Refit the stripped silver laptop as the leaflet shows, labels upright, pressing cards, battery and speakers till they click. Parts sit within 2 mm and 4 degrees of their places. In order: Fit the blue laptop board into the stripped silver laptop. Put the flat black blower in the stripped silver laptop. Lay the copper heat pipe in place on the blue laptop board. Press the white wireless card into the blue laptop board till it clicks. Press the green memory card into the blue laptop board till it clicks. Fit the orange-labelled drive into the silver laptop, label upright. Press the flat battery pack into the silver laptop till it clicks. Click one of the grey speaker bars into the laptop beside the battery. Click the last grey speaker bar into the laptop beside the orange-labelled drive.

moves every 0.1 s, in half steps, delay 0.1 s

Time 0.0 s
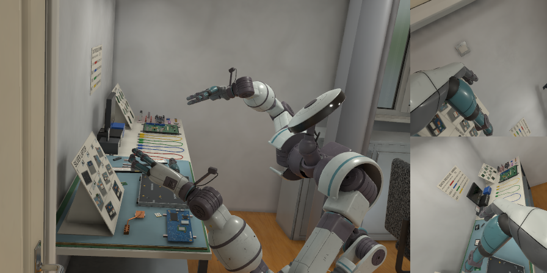C515 R497587748414535463471525592119t521486652i530630654m506630655e621607820 L469612587459484590586525544119t521513652i530370654m506370654e592713547

hold
R500498500 L500498500
R500490500e514478497 L502490501e500490500
R502480501e523458495 L502478501e503478499
R504468501e525444496 L502466501e503464499
R504460501e518442498 L502458501e503456499
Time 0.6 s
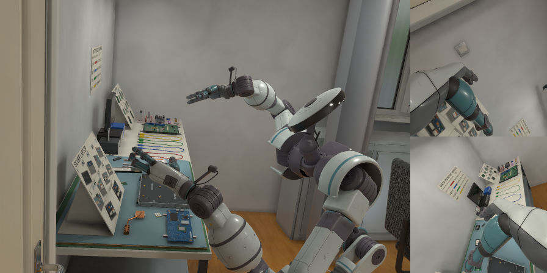C515 R497585748414535463471525592119t521486652i530630654m506630655e623603819 L469610587459484590586525544119t521513652i530370654m506370654e592711547

R502452501e513438498 L500450500e501450498
R500444500e510436497 L500444500e497446497
R500444500499500502500e507440498 L500446500e496448499
R500450500e506448500 L500452500499500502500e500452500
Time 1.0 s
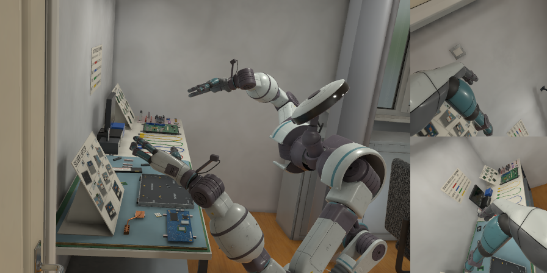C515 R498575748414535463471525592119t521486652i530630654m506630655e626591819 L469600587459484590586525544119t521513652i530370654m506370654e592702546

R500456500e506452502 L500454500e502454501
R500456500e504450501 L500454500e503452499
R500454500e504450501 L500450500e502450501
R502452501e502448501 L500452500e502450501
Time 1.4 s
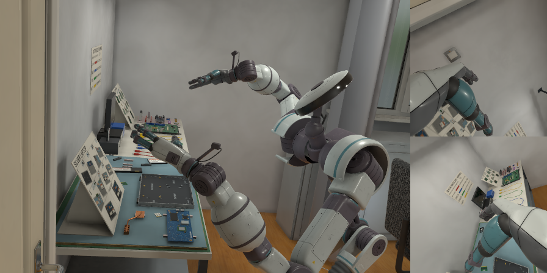C515 R498566748413534463471525592119t521486652i530630654m506630655e627580819 L469590587459484590586526544119t521513652i530370654m506370654e591692546

R502454501e501450503 L500454500e504452501
R502454501e501450503 L501454498e504450499
R500452500e501450503 L501450498e503448499
R500452500e501452503 L502450501e503448499
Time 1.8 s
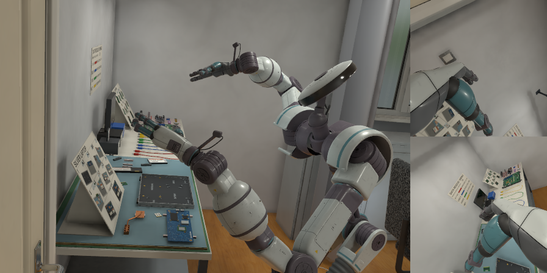C515 R498556748413534463471525592119t521486652i530630654m506630655e627570819 L469581587459484590586526544119t521513652i530370654m506370654e592682547

R500456500e501454504 L502454501e504450501
R502454501e501452504 L502454501e506450502
R502456501e501452504 L500454500e506448502
R502454501499500502500e500452506 L500452500e506446502
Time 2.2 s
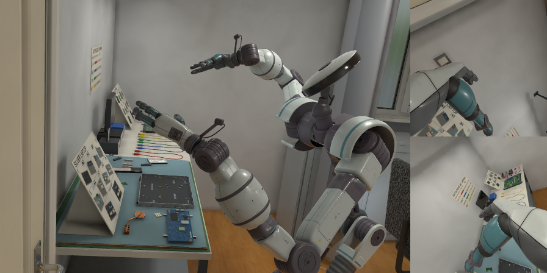C515 R498547748413534463471525592119t521486652i530630654m506630655e627560820 L469571587459484590586526544119t521513652i530370654m506370654e593672547

R502454501e498452506 L500454500e508446503
R502454501e497450508 L502454501499500502500e509446503
R502454501e497448508 L501454503e509444503
R500454500e495448509 L502454501e511442504
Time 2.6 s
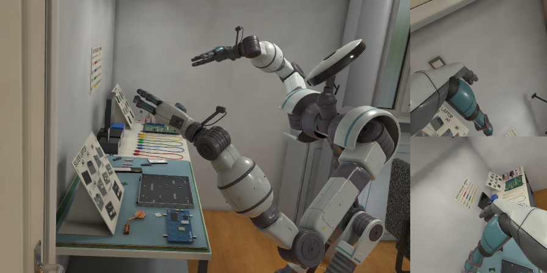C515 R498537749413533463470525592119t521486652i530630654m506630655e627551821 L469561587460483590586526544119t521513652i530370654m506370654e594661547

R500454500e493448508 L500454500e511440504
R500458500e492450510 L500460500e514442507
R498460499e490450511 L498462499e516442510
R498466499e487452512 L498468499501500498500e519444513
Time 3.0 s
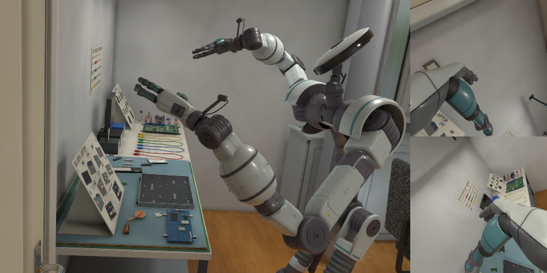C515 R498528749413533463470525592119t521486652i530630654m506630655e626540823 L470552587460483590586527543119t521513652i530370654m506370654e597650548

R496476499501500498500e485456512 L498480499e522450514
R494488498e487466506 L496496499e517470512
R492500497501500496500e491478501 L494508498499500496500e509490510
R492506497e497490497 L494514498e501504504
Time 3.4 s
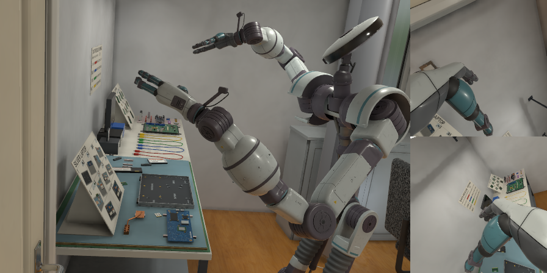C515 R498523749413534463470525592119t521486652i530630654m506630655e623532825 L469547587460483590586526543119t521513652i530370654m506370654e600640551

Le498500499
hold
hold
hold
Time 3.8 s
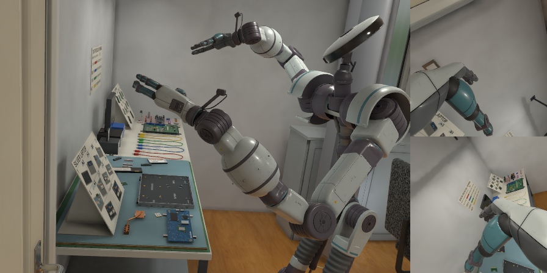C515 R496524748414535463471525592119t521486652i530630654m506630655e622530824 L468550587459484590587524543119t521513652i530370654m506370654e601640552

R502498501
Li498500500m500515500
Li495500500m500548488
Li493500499m502568459
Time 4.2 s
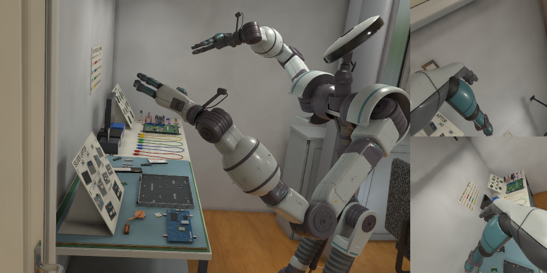C515 R497524748414535463471525592119t521486652i530630654m506630655e622530824 L469549587459484590587524543119t521514652i529370654m506374655e601640552

Li494500499m503554443
Lm503524455
hold
Lm500501494
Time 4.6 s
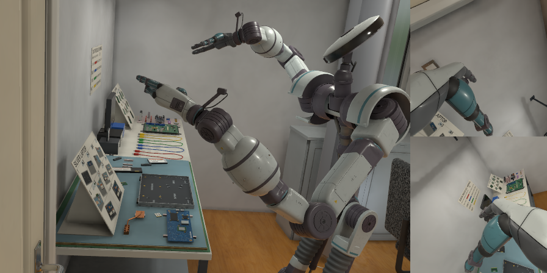C515 R497524748414535463471525592119t521486652i530630654m506630655e623530824 L469549587459484590587524543085t521514652i522371653m508445599e601640552

hold
hold
L500498500
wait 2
Ri502500500m501500500
Ri503500500m502500500
Ri503500500m503500500
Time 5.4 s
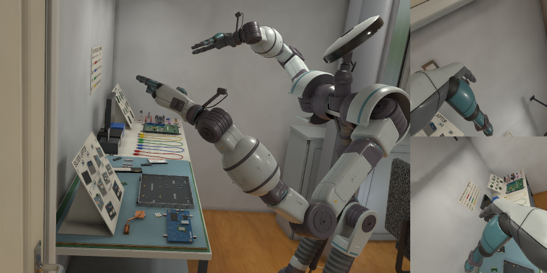C515 R497524748414535463471525592119t521486652i530629654m506630655e623530825 L469549587459484590587524543085t521514652i522371653m508446593e601640552

hold
hold
hold
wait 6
L508514484497496501500t500497501i500503501
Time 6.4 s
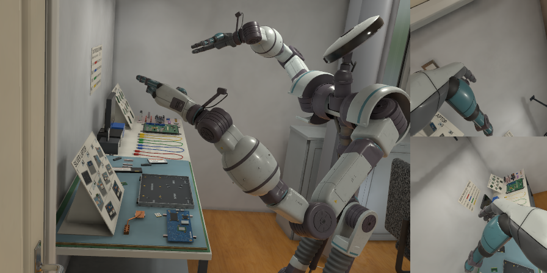C515 R497523748414535463471525592119t521486652i533629654m509630655e623530825 L469549587459484590587525543085t521514652i522371653m508446593e601640552

L518532466492492499500t500498500i500506502
L532558441486488497500t500496501
L543570426482486498500t500495501i500505501
L553582417478484496500t500493501i500505501
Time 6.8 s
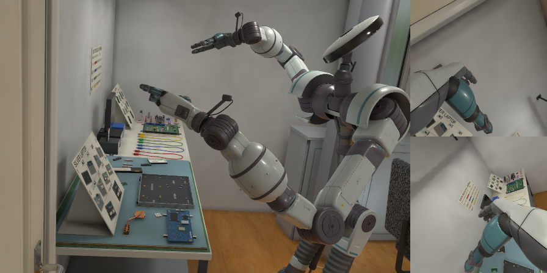C515 R497524748414535463471525592119t521486652i533629654m509630655e623530825 L472557579454491588584527547079t522510653i522376654m508446593e607643548

L558584417476482496500t500494501i500504501m500500499
L563584420474484495500t500487502i500513502m500500497
L566586424470484494500t500499500i500501500m500500499
L572582424469484491500t500499499i500501499m500500501
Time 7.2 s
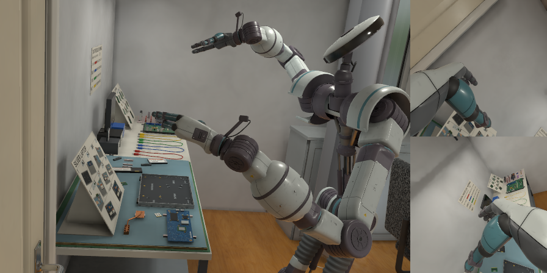C515 R497523748414535463470525592119t521486652i533629654m509630655e623530824 L484575562443506582579533552063t522499655i522387656m509446591e626648539

L576580425469486491500t500500498i500499498
L581578427467488490500t500495499i500505499
L584576432464488489500t500492500i500507500
L587572436462488487500
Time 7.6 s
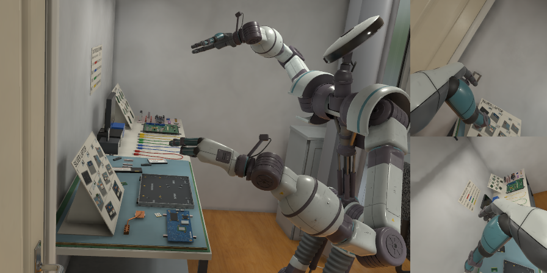C515 R497523748414535463470525592119t521486652i533629654m509630655e623530825 L499592547436527572575540552060t522497653i522388655m508446593e648648530

L592568439460490486500t499494500i499506500
L599552438457492484500t499496500
L606532440454492481500t500496499i500504497
L614512443450494480500t501494495i501504494
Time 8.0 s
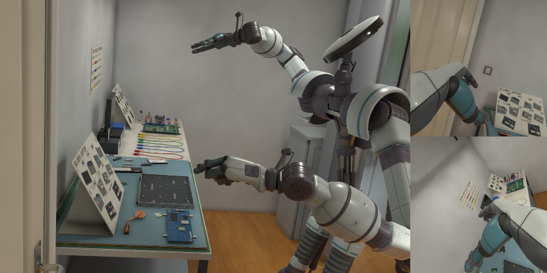C515 R497523748414535463470525592119t521486652i533629654m509630655e623530825 L517605534435551555576547546049t521490653i521395655m508446593e673642522

L619500447445498476500t502491488i501506491
L621492452441500475500t502490483i501505492
L620494460438504471500t501492486i501505491e608390466
L614512473439508470500t501496492i502504492e582448497
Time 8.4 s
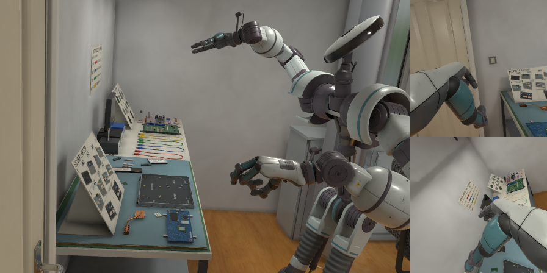C515 R497523748414535463470525592119t521486652i533629654m509630655e623530825 L542607522443577528582550530033t524478638i523403644m508446593e698622512

L605532478441510468500t500496497i501504492e565482515
L595550485445512470500i501504496e562484518
L585560488447516470500t500501501i500501500
L572560496453516472500t501496500i501505500m500500497
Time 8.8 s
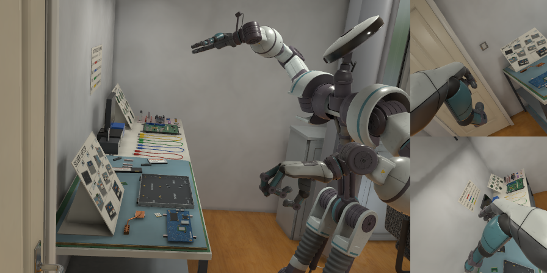C515 R497523748414535463470525592119t521486652i533629654m509630655e623530825 L563614517460592497592540505026t524474634i524409636m508446593e714615513

L556552499459514477500t500501499i500502499m500499500
L540540502470512483500t500499499m500500501
L527530503479508486500
L514516503488504492500
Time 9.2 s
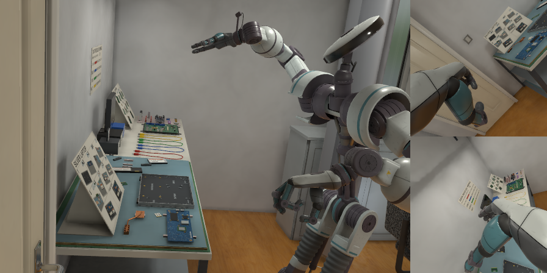C515 R497523748414535463471525592119t521486652i533629654m509630655e623530824 L574624516471593476596527488025t524473633i525411635m508445593e722612516

hold
hold
hold
hold
B501497498
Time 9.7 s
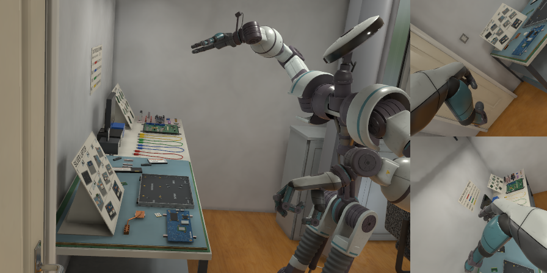C515 R497523748414535463471525592119t521486652i533629654m509630655e623530824 L575625516473592473596524486024t524473633i525411635m508446593e723611516

B503492496
B505487494
B507483492
B509479490
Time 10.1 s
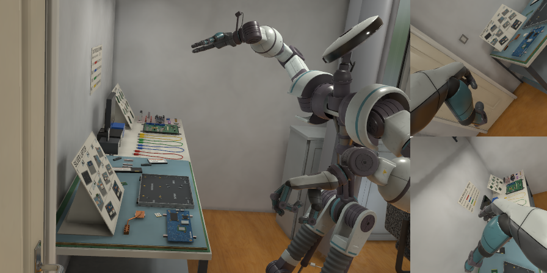C515 R497523751413535464472525593119t521486652i533629654m509630655e622530827 L572626518473592473596524485024t524473633i525411635m508446593e720611517

B510475488
B511472486
B512469485
B514466483
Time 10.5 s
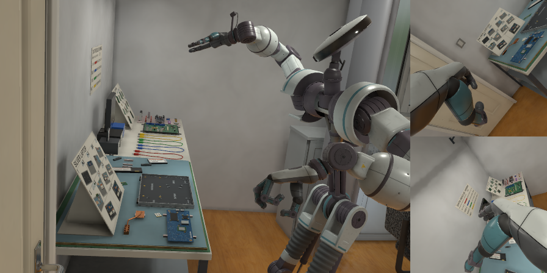C515 R492523763412535467475525593119t521486652i533629654m509630655e620530835 L560626528472593474596523482024t524473633i525411635m508446593e708611522

B515463482
B515461481
B516459481
B516458480
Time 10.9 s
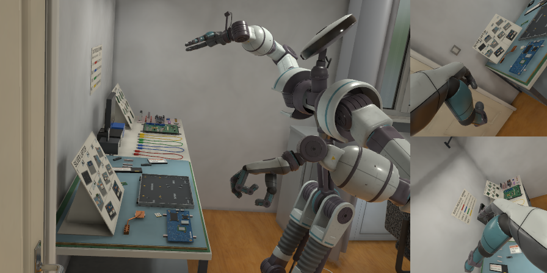C515 R486523782411535471479525595119t521486652i533629654m509630655e618530847 L543626544471593475595523477024t524473633i525411635m508446593e690611531

B516458479
B516459479
B516459480
B516460481
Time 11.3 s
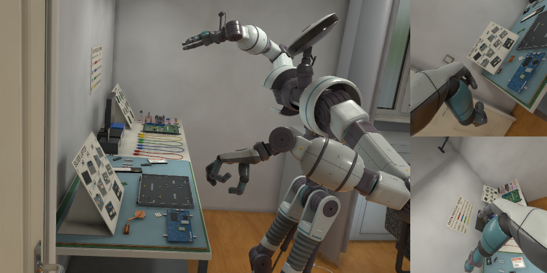C515 R480524805409535476485525596119t521486652i533629654m509630655e616530862 L524625564470593477593523472024t524473633i525411635m508446593e670611542

B515461482
B515463482
B514465483
B513469484
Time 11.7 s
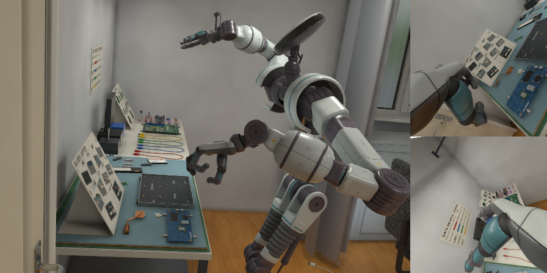C515 R476524826408535481489525596119t521486652i533629654m509630655e615530876 L507625583469593478592523467024t524473633i525411635m508446593e652611553

B511472486
B509475488
B508479490
B507484492
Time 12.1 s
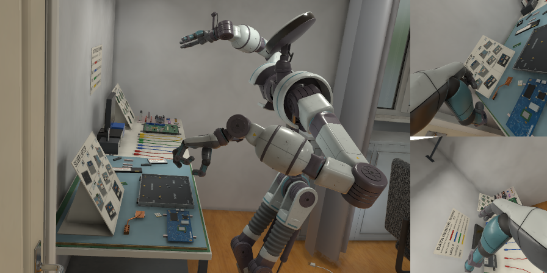C515 R474524842408535485493525597119t521486652i533629654m509630655e614530886 L495626598468593480590523463024t524473633i525411635m508446593e639611563

B505488494
B503492496
hold
hold
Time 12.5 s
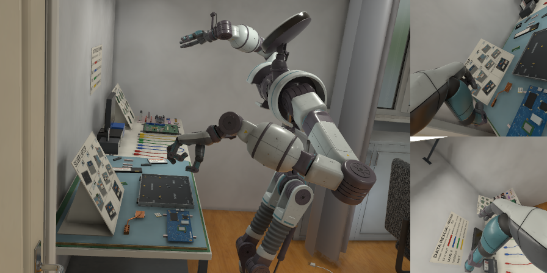C515 R473524849407535486495525597119t521486652i533629654m509630655e614530891 L489625605468593480589523462024t524473633i525411635m508446593e633611567

hold
L501500498
hold
hold
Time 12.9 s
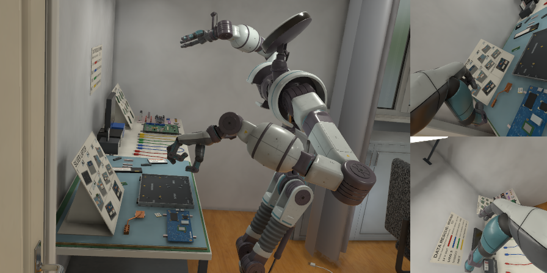C515 R474523849407535486495525597119t521486652i533629654m509630655e614530891 L490625604467592481589524462024t524473633i525411635m508446593e633611567

hold
hold
hold
hold
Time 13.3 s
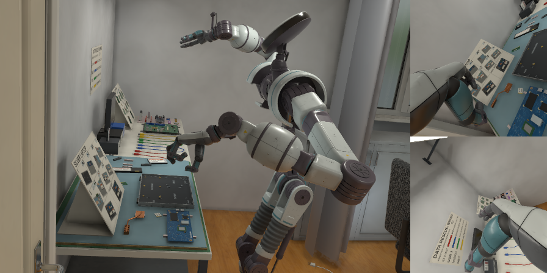C515 R473524849407535486495525597119t521486652i533629654m509630655e614530891 L489625605467592480589523462024t524473633i525411635m508446593e633611567

R499502497
R497504497496498499500
R496510492494496500500
R495512485490496499500e499500502
